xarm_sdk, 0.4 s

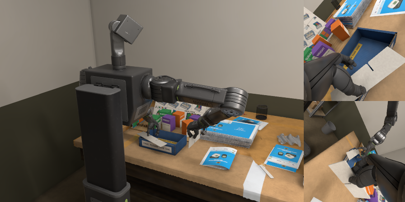R 334 -251 981, 33 11 -94, 2 99 12, 0, tips 12 34 104, 19 45 105, 5 46 105, -9 36 47, -18 35 43. L 413 56 895, -25 5 -97, -91 34 25, 57, tips 13 -6 105, 20 -76 106, 5 -75 105, -8 -34 56, -18 -33 50. Base. Camera -956 -789 1672, 81 49 -33, 51 -86 -3
right.set_servo_cartesian([334.2, -250.7, 980.5, 172.8, 19.2, 176.5])
right.set_gripper_position(0)
right.move_thumb(11.9, 33.9, 104.2)
right.move_index(19.5, 45.1, 105.0)
right.move_middle(5.0, 45.6, 104.7)
right.move_ring(-8.7, 36.0, 47.2)
right.move_little(-18.3, 35.3, 42.9)
left.set_servo_cartesian([412.6, 56.2, 895.4, 165.5, -2.3, -109.8])
left.set_gripper_position(596)
left.move_thumb(13.1, -6.5, 104.8)
left.move_index(20.1, -75.7, 106.1)
left.move_middle(5.5, -75.4, 105.4)
left.move_ring(-8.4, -33.6, 55.7)
left.move_little(-18.1, -33.0, 50.3)
base.move(0.0, 0.0, 0.0)

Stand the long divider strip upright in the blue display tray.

right.set_servo_cartesian([333.8, -250.6, 980.7, 172.8, 19.2, 176.5])
right.move_thumb(12.6, 43.6, 101.3)
right.move_index(18.5, 40.2, 103.1)
right.move_middle(4.6, 41.0, 102.5)
right.move_ring(-8.8, 36.3, 47.1)
right.move_little(-17.8, 34.9, 43.3)
left.set_servo_cartesian([428.5, 50.0, 892.5, 144.9, -1.0, -109.6])
left.set_gripper_position(352)
left.move_thumb(12.7, -17.5, 104.7)
left.move_index(20.1, -60.8, 105.4)
left.move_middle(5.5, -63.3, 105.4)
left.move_ring(-8.4, -33.5, 55.6)
left.move_little(-17.9, -33.0, 50.4)
base.move(0.0, -0.1, 0.0)
